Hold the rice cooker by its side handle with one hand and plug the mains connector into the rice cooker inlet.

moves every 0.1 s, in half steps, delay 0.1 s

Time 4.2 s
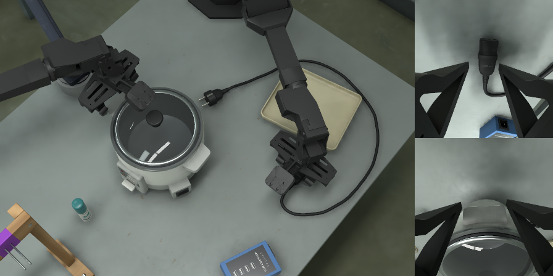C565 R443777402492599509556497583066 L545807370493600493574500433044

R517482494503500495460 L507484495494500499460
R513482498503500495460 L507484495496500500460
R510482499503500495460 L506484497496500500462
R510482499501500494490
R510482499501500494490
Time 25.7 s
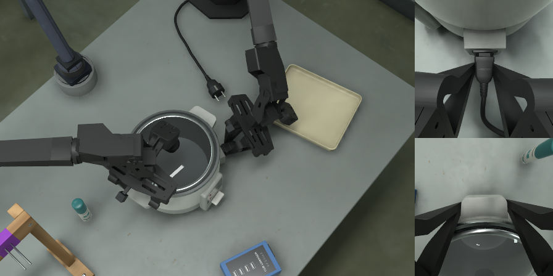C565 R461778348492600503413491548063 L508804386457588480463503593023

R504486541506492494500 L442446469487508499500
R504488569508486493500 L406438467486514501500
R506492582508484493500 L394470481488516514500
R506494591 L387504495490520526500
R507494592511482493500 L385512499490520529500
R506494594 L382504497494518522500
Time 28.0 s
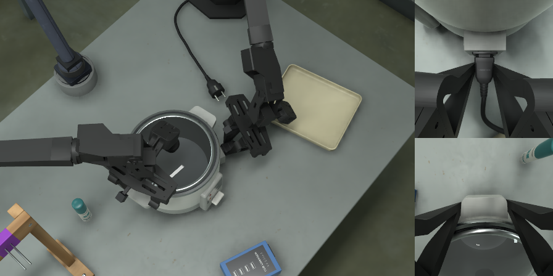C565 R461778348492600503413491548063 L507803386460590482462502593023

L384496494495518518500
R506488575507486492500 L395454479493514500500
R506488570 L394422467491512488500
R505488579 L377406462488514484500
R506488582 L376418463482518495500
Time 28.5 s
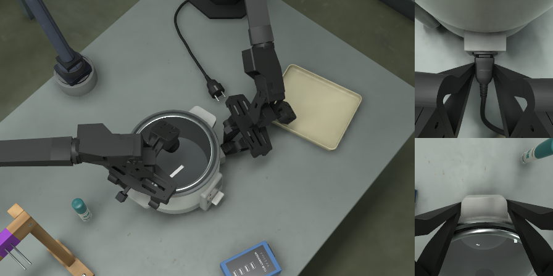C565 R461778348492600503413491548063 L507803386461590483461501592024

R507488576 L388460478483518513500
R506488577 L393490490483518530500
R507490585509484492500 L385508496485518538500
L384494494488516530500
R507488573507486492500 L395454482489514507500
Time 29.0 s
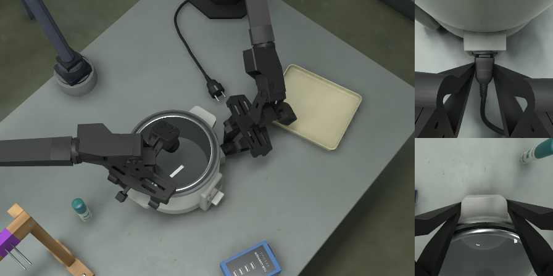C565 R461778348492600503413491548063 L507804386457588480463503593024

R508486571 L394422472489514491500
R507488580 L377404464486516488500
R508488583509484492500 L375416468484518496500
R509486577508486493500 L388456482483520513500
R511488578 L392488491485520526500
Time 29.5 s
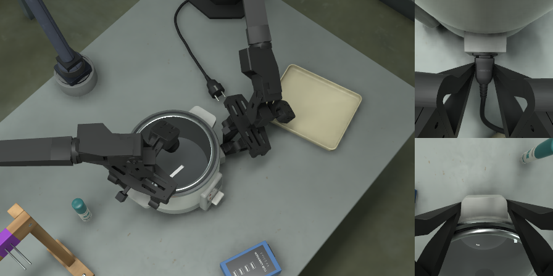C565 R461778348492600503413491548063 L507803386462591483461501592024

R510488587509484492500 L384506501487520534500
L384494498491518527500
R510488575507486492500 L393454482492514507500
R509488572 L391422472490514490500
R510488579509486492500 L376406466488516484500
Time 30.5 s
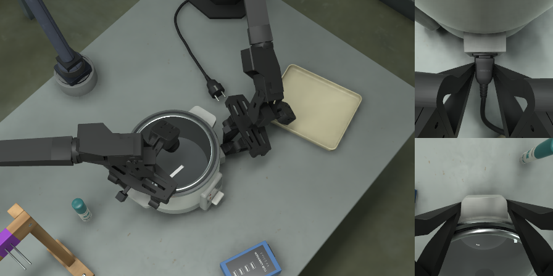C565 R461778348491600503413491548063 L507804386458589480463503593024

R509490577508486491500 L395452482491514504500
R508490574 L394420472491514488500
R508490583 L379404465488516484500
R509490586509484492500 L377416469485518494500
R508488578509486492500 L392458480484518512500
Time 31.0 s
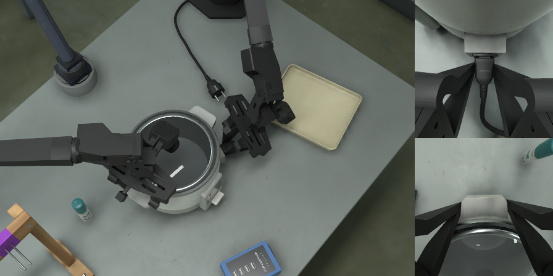C565 R461778348491600503413491548063 L507803386461590482461501592024

L397488492485520526500
R508488587509484492500 L385506499487520534500
L385494496491518527500
R508486574509486492500 L390454483491514504500
R508486571 L388424470491514488500
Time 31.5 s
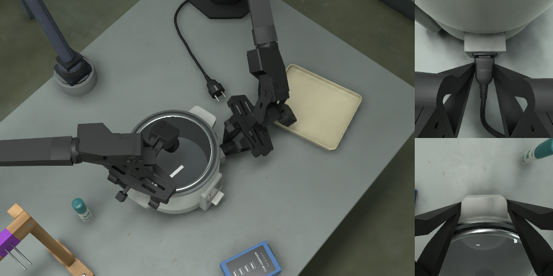C565 R461778348491600503413491548063 L507804385453586478462503593024

R507488580 L373408464488516484500
R508488583 L371422468483520493500
R509486577 L385462480484520512500
R509486565507488492500 L403478488484518521500
R508482551507490492500 L423468486485512519500
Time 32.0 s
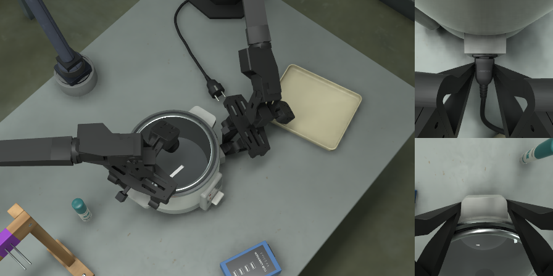C565 R461778348491600503413491548063 L507803385461590482462502593024

R508480534504494493500 L446462485488506509500
R505478515503498495500 L472464489492504502500
R504476505501500494500 L489466491493502500500
R505476503 L491466492
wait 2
R506480529504494493500 L454468488492508502500
R507484552505490491500 L423472486491512504500
R509486565507488492500 L408484491491516508500
R509486577507486492500 L397498499492518514500
R509488586509484492500 L385508503494520519500
R508488590509482492500 L376506503495522520500
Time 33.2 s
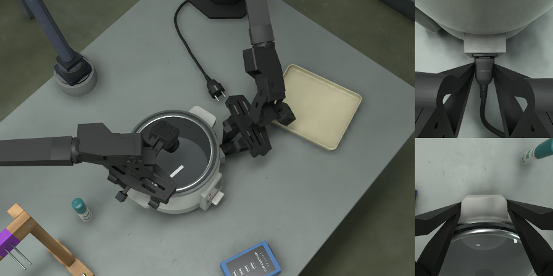C565 R461778348491600503413491548063 L506804385457588479462504592024

R509488581509484492500 L382472488494520506500
R509488572507486492500 L387434472493516489500
R508488578 L376412463489516482500
R509490586509484492500 L366406460485520487500
R508490583 L376438471484522504500
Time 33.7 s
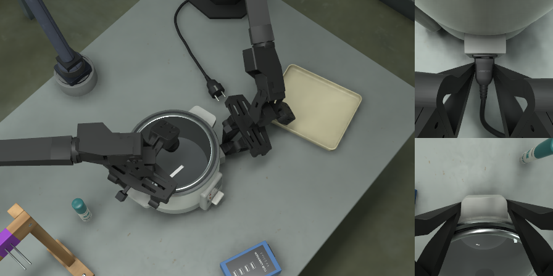C565 R461778348492600503413491548063 L506803385459589480461503592024

R507490580 L389476485484522523500
R508490587 L384498494485522535500
R507490592509482492500 L378504499487520539500
R509488581509484492500 L388470487488516516500
R509488572507486492500 L395432470489514496500
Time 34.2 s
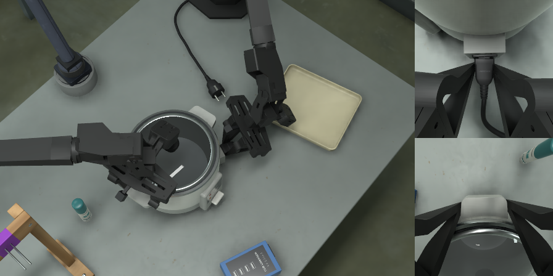C565 R461778348491600503413491548063 L506804385454586478464504593024

R508490578 L385412464487514486500
R508490587509484492500 L371408463485518487500
R510490584 L381440474484520504500
R509490581 L391478486485520522500
R509490588 L387498495486522533500
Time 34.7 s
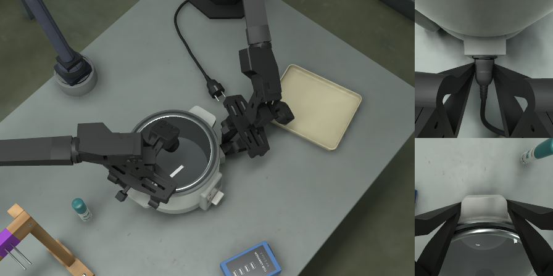C565 R461778348491600503413491548063 L506803385461590481462503593024

R509490593509482492500 L380506500489518535500
R508490583509484492500 L388474487489516515500
R508488574507486492500 L395436470491512492500
R508490578 L383416463489514482500
R509492588509484492500 L372410461486518485500
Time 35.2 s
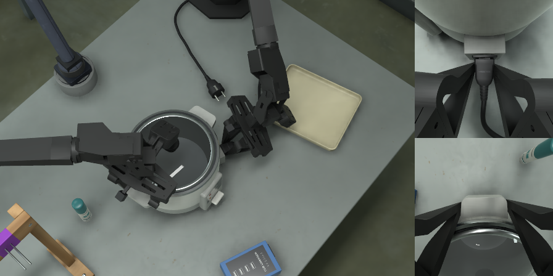C565 R461778348491600503413491548063 L506803385453585478462503593024

R510492584 L381444471485520503500
R509492581 L389484485485520522500
R510494587 L384504494486522533500
R510494591509482492500 L378510499489518535500
R510492584509484492500 L385476487489514515500
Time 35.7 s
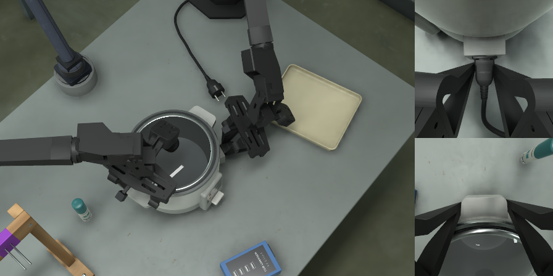C565 R461778348491600503413491548063 L506804385456587480464504593024

R508490574507486492500 L390438471489512491500
R509490581509484492500 L379416465489514482500
R508492587 L369412464486518485500
R509492586 L379446474485520503500
R511490582 L390484488485520522500
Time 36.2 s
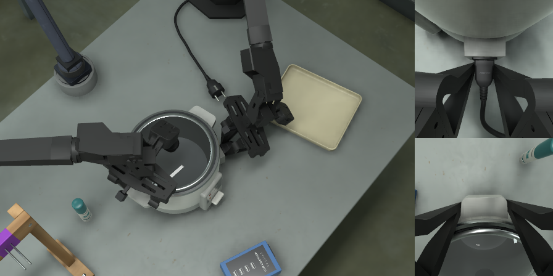C565 R461778348491600502413491548063 L506803385460589481462503592024

R509492588 L385504499487522531500
R511494594509482492500 L381510503490520533500
R510492587509484492500 L388474491492516514500
R511490578507486492500 L397434475491514492500
R510490584509486492500 L384412468491514483500
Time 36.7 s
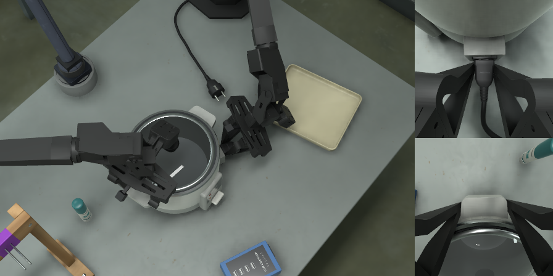C565 R461778348491600502413491548063 L505804385452584476463505593024

R509492593509484492500 L374406467486518485500
R509492588 L383440479485520503500
R510490579509486492500 L399474491485520519500
R510488563507488492500 L420472487484516521500
R506486545504492493500 L445462483485508514500
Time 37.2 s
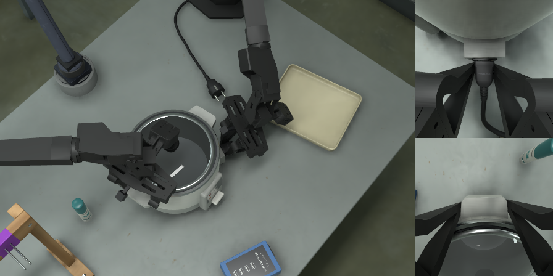C565 R461778348491600502413491548063 L505803385460589480463504593024

R506484526504496493500 L471462481490504506500
R504480509501498494500 L496466484492502502500
R503478506 L500466484493500500500
hold
R504478505
hold
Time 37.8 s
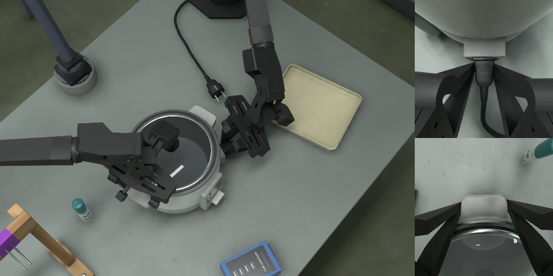C565 R461778348492600503413491548063 L506803385456587479463504593024

R504478509 L494468483490502501500
R504480532504494493500 L461468480490508501500
R507482560507490492500 L428470477489514503500
R507484573507486492500 L412482484491516508500
R508486583 L399496491492518514500
R509488593509484492500 L389506496494520519500
R510488596509482492500 L379508498493520521500
R509486586 L387474484493518505500
R509484577508484491500 L394438467491514488500
R511486582 L382416460489516480500
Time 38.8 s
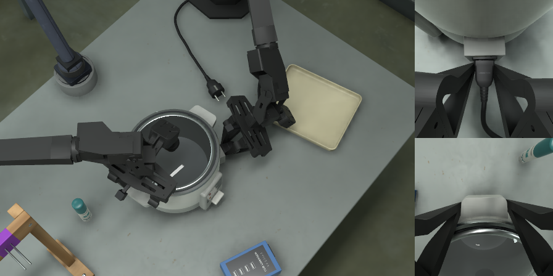C565 R461778349491600503413491549063 L506804385452584477464504593024

R510488591509482492500 L370408458484520484500
R510488587 L377440469483520502500
R511488582 L387478484483520522500
R509490588 L382498493484520532500
R509490593 L377504497487520534500
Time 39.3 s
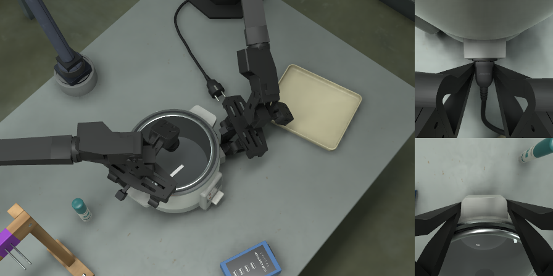C565 R461778349491600503413491549063 L506803385461590482464503593024

R510490584 L382474488488518516500
R509490572508484491500 L393444478490516497500
R509488553507488492500 L420450482493512492500
R508486534505490491500 L451462488494508494500
R507484508502496492500 L489470496492504498500
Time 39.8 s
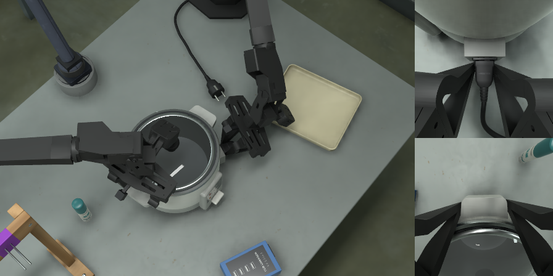C565 R461778349491600502413491549063 L506803385456587479463503593024

R506482485500500493500 L522476501495498497500
R503480479499502495500 L533478503495496497500
R503478479 L536478502
R504478489 L522478499495498497500
R505478499501500494500 L507476495492502498500
R506478501 L503476495
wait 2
L503476495495502497518
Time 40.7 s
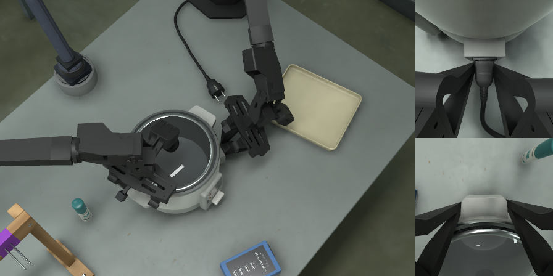C565 R461778348492600502413491548063 L506803385456587479462503593024

L506474494
L510462494
L519442495492500498500
L538412499489498499500
R504478505 L555382504
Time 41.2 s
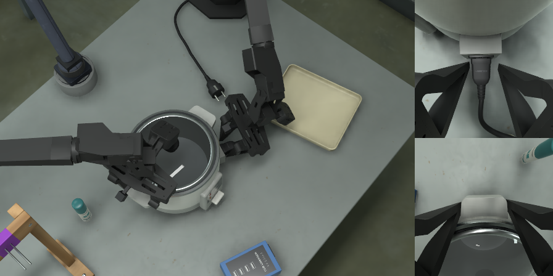C565 R461778348492600502413491548063 L506803387457588481464502593042

R492476518501506494500 L572360511
R478474534500514496500 L578354517
R465472549500526496500 L571360520
R455472562502534497500 L558376519
R451472573502538497500 L539404513490498497500
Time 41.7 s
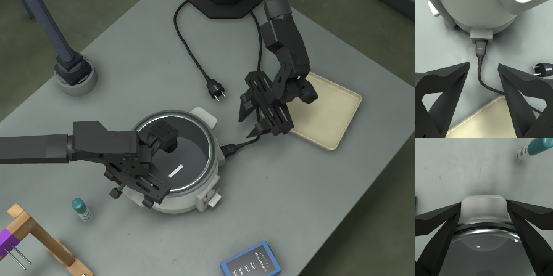C565 R458778350491600502418491557063 L518784391456588480463503593042

R452472581502540497500
R453474586502540497500 L511450497
R457474591503538495500
R462472591503538495500
R467470594503538495500
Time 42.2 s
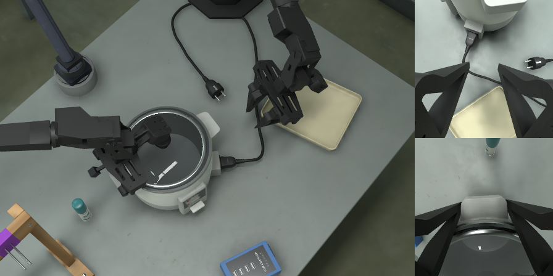C565 R449778358489599503441491580063 L521779393457588480463503593042

R471470599503538495500
R476472599504536493500
R483474598502538492500
R489478595502538492500
R497482590501538494500
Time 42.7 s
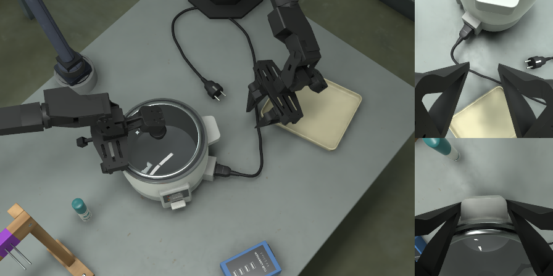C565 R443778372488599506468491594063 L521779393457588480463503593042

R503486587501538494500
R509488586501538494500
R514488584501540494500
R518488582501540494500
R522488579500542496500
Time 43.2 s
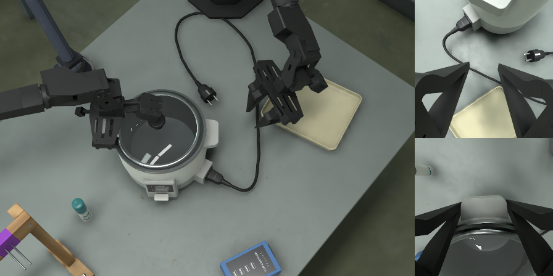C565 R441778385488599508498492600063 L521779393457588480463503593042

R526488575500542496500
R528488569499542495500
R530488556499536495500
R531488543499530495500
R532488521500522493500
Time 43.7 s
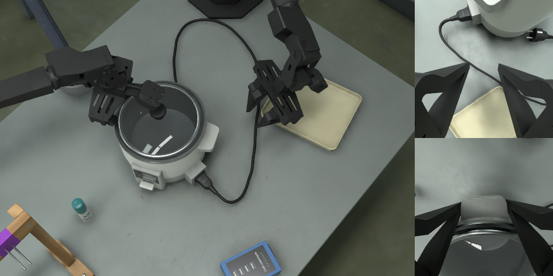C565 R443777398488599509527494596063 L521779393457588480463503593042

R531488502
R526488492500508493500
R526488487
hold
R525488484500504491500
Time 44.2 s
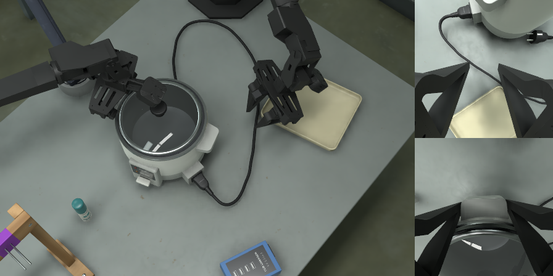C565 R444777401488599509532495594063 L521779393457588480463503593042

R525488484
R524488486
R518486492500502493500
R513486498500502493510
R512486500
R508480502501500494500
R500460507
R493436512502498492500
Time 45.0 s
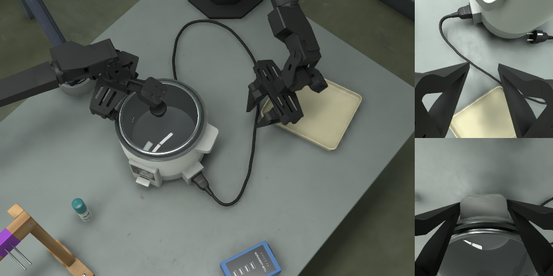C565 R444778401488599508533496594066 L521779393457588480463503593042

R490410513
R490388513
R494374510505500491500
R497374505504500493500
R497386505
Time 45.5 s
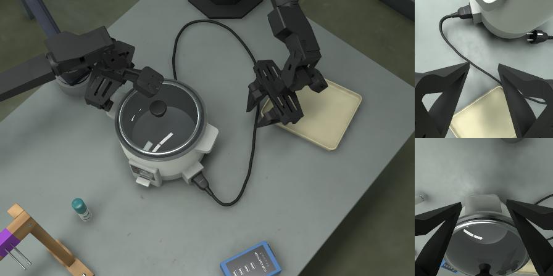C565 R443768402487599507532497595066 L521779393457588480463503593042

R497408505
R499440506
R499462506
hold
hold
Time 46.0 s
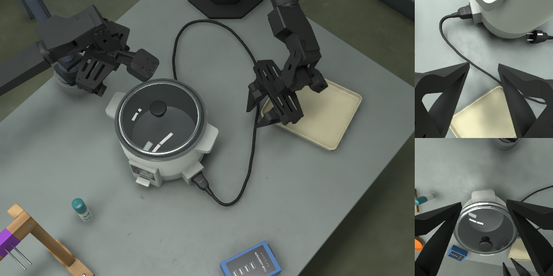C565 R443754402488599508532496595066 L521779393457588480463503593042

hold
hold
hold
hold
hold
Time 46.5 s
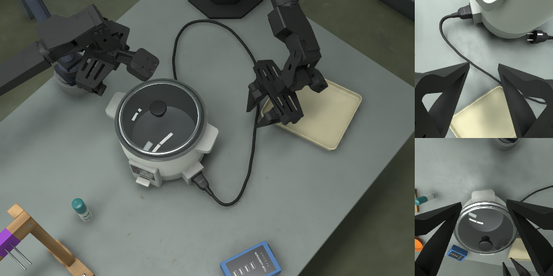C565 R443754402488599508532496595066 L521779393457588480463503593042

hold
hold
hold
hold
hold
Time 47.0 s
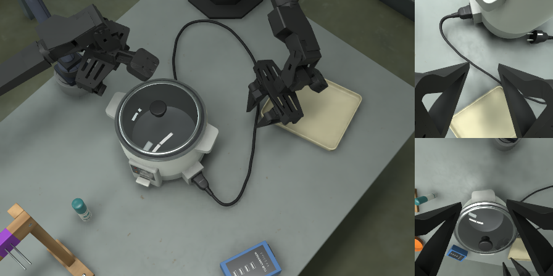C565 R443754402488599508532496595066 L521779393457588480463503593042

done
